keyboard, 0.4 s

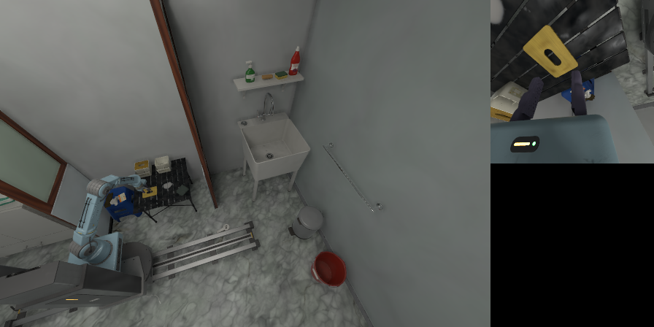R -894 1465 783, 0 100 0, -8 0 -100, 48. Base. Camera 2057, 0 80 60, 100 0 0

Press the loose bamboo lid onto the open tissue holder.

> a3 f64 w6 q16
